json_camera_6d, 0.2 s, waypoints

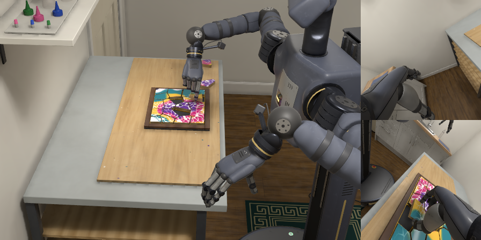R 62 -102 1946, -2 84 54, -8 53 -84, 30, tips 15 16 124, 15 76 125, 6 45 63, -10 42 56, -22 41 51. L 118 172 1187, -1 84 54, 98 -10 17, 96, tips 15 12 123, 21 -106 124, 4 -106 125, -13 -107 122, -28 -104 102. Base. Camera 1867, 1 -84 -54
{"right": {"position": [0.062, -0.102, 1.946], "rotation": [0.997, 0.055, -0.055, -0.076, 0.534, -0.842], "gripper": 0.030, "thumb": [0.015, 0.016, 0.124], "index": [0.015, 0.076, 0.125], "middle": [0.006, 0.045, 0.063], "ring": [-0.010, 0.042, 0.056], "little": [-0.022, 0.041, 0.051]}, "left": {"position": [0.118, 0.172, 1.187], "rotation": [-0.201, -0.533, 0.822, 0.980, -0.102, 0.174], "gripper": 0.096, "thumb": [0.015, 0.012, 0.123], "index": [0.021, -0.106, 0.124], "middle": [0.004, -0.106, 0.125], "ring": [-0.013, -0.107, 0.122], "little": [-0.028, -0.104, 0.102]}, "base": [0.000, 0.000, 0.000]}

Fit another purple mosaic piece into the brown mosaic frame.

{"right": {"position": [0.074, -0.107, 1.964], "rotation": [0.988, 0.089, -0.126, -0.154, 0.537, -0.830], "gripper": 0.014, "thumb": [0.015, 0.028, 0.123], "index": [0.016, 0.064, 0.123], "middle": [0.006, 0.045, 0.063], "ring": [-0.011, 0.042, 0.056], "little": [-0.021, 0.041, 0.052]}, "left": {"position": [0.117, 0.173, 1.187], "rotation": [-0.201, -0.534, 0.821, 0.980, -0.101, 0.174], "gripper": 0.096, "thumb": [0.015, 0.012, 0.123], "index": [0.021, -0.106, 0.124], "middle": [0.004, -0.106, 0.125], "ring": [-0.013, -0.107, 0.122], "little": [-0.028, -0.104, 0.102]}, "base": [0.000, 0.000, -0.001]}
